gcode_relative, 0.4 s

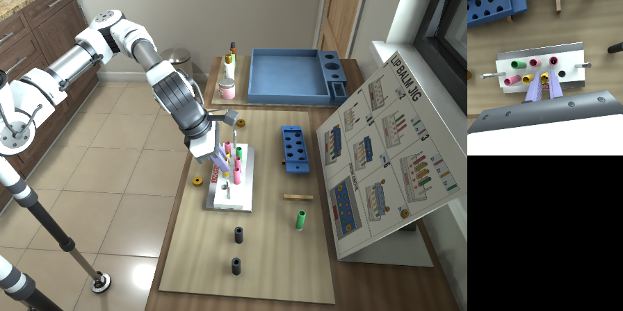R 681 -195 80, 37 -16 -91, -38 -92 1, 15. Camera 509 -675 612, 27 66 -70, 92 -40 -3

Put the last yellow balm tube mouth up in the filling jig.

G91 G1 X0.2 Y-0.2 Z-8.4 A0.0 B0.0 C0.0 S9.4
